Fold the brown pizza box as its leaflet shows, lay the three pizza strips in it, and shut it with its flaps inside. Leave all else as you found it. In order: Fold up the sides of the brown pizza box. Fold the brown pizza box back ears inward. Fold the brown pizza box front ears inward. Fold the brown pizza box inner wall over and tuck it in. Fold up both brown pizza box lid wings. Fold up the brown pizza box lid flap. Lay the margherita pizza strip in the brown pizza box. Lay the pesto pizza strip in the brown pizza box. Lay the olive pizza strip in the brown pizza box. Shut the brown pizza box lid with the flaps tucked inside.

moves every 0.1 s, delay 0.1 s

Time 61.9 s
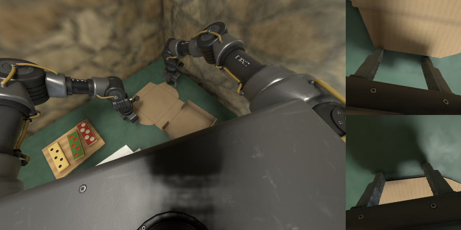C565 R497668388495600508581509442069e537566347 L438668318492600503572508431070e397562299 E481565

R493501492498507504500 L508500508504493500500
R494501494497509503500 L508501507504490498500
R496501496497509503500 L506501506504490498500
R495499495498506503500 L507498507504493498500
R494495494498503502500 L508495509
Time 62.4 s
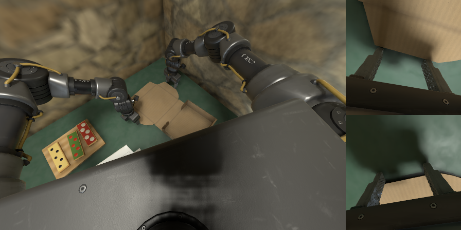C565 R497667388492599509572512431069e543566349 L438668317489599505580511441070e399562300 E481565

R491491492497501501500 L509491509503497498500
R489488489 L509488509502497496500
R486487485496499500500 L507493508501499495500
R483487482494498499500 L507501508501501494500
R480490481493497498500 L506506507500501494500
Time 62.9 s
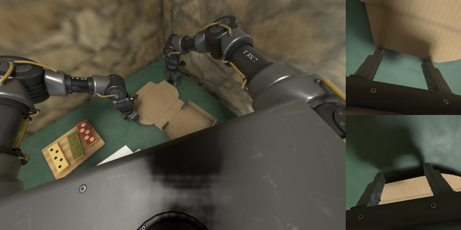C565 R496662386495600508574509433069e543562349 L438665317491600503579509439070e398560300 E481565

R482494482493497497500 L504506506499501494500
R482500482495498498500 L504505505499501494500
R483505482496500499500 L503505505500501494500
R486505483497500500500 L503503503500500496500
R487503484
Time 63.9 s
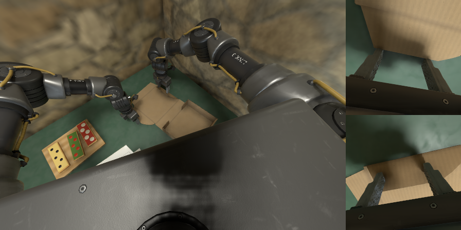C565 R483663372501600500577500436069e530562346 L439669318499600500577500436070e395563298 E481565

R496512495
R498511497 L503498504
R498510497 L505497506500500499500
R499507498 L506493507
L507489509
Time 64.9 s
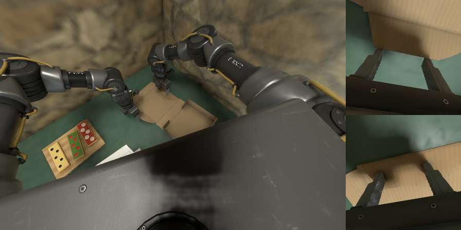C565 R483667372501600501577500436069e527566345 L441661322498600498577500436070e398558300 E481565

L517500520
L517504520
L516505519
L514508517
L512509515
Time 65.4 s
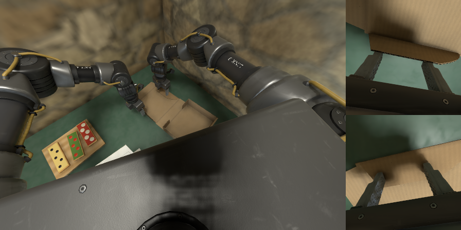C565 R482667371501600501577500436069e527566344 L448660330500600499577500436070e404557303 E481565

L510512513
L509514512
L507514509
L505512507
L502512504
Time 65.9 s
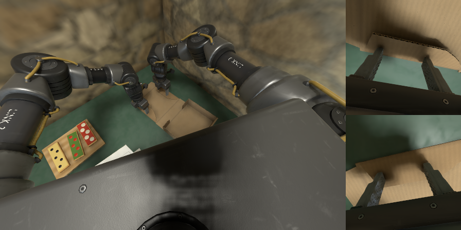C565 R482667371501600501577500436069e527566344 L452665335500600499577500436070e411562305 E481565

L501510502
R497505497 L500505501
R497502497 L500500501
hold
hold
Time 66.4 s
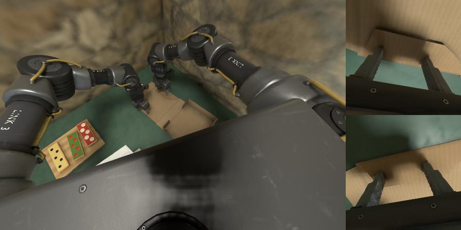C565 R482667371501600501577500436069e527566344 L453667335500600499577500436070e413564304 E481565

hold
hold
hold
R500496500 L498494499
R502488503 L496487496
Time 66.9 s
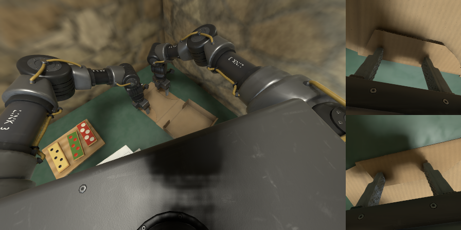C565 R482666371500600500577500436069e527566344 L453667335500600500577500436070e413563305 E481565

R505481507 L493482493
R507479508 L493479491
R509478510 L492476490
R509477510 L491476489e485480497
R504477504 L496478496e493480499
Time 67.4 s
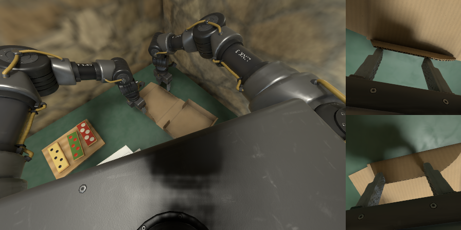C565 R485656374500600500577500436069e532559346 L449656331500600500577500436070e406556303 E481565

R498479497 L502480503
R497488496 L504488504
R499496498
R499500500
hold
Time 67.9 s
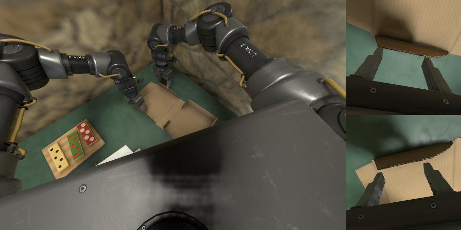C565 R485649374500600500577500436069e534554348 L449649331500600500577500436070e404550303 E481565

L500500500
B500500499
B499500490
B498500474
R503500500 L502500500 B496500458
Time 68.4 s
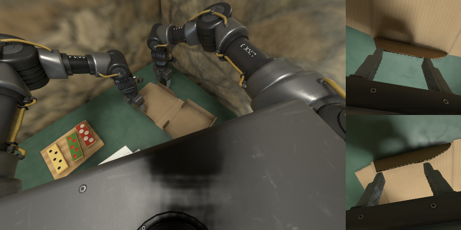C565 R485649374501600500577499436069e533554348 L450650331500600500577499436070e404550302 E481565

B495500445
L503499500 B495500440
B495500440
B496500446
B497500459
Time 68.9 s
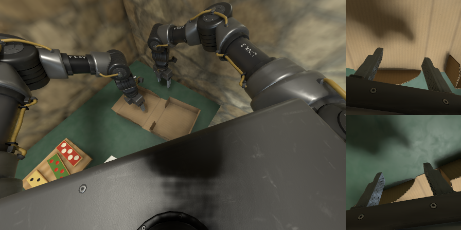C565 R485649374500600500577500436069e531554348 L449649331500600499577500436070e403550301 E481565

B499500474
B500500489
R497500500 L498501499
hold
hold
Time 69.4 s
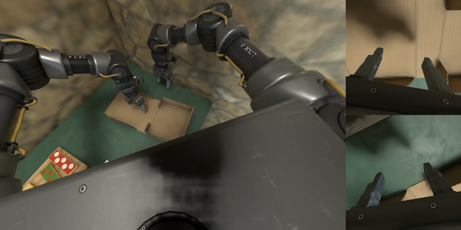C565 R485649374500600500577500436069e534554348 L449650331500600500577500436070e405550303 E481565

L501499500
hold
hold
L499500500
hold
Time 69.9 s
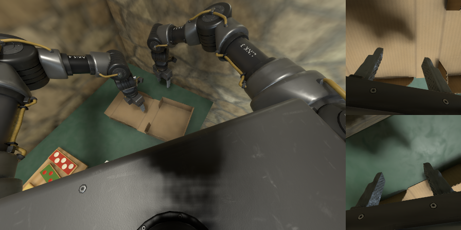C565 R485649374500600500577500436069e533554348 L449649331500600500577500436070e405550303 E481565

hold
R489500489500498500503 L481500503500486500500
R476499478500495500507 L461500506500471500500
R465499468500493500500 L445501508500461500500
R461499464500493500504 L439501508500457500500
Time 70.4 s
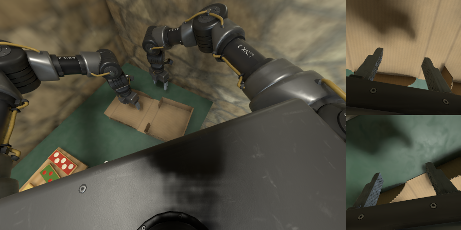C565 R478649368500600500580500440076e530554346 L438649333500600499591500459070e398550300 E481565

R460499462500493500500 L437500509500454500500
R461499462500492500503 L439500509500455501500
R461499462500492500500 L438500510500454501500
R462502463500492500504 L441502511500455500500
R469512463500492500500 L450511519501455500500
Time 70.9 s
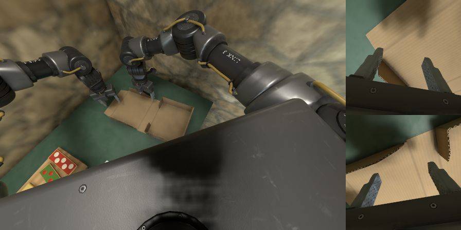C565 R458649348500600500588500452088e514555339 L406650338500600499591500541070e381554291 E481565

R479523466500492500500 L463520527500457501500
R491526475500494500500 L478524529500464501500
R498523483500496501500e494512494 L489522527500472501500
R501513491500498501500 L496513516501484501500
R501505496500499500505 L500504506501495501500
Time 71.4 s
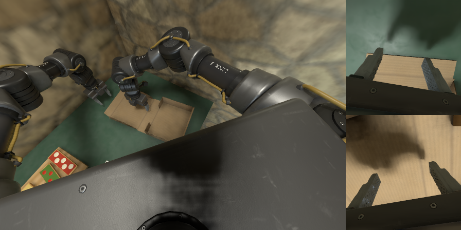C565 R450659334500600500592500462088e504562332 L391659350501600499547500588070e389564294 E481565

hold
R499499499500500500497
L501500501
R501500501
hold
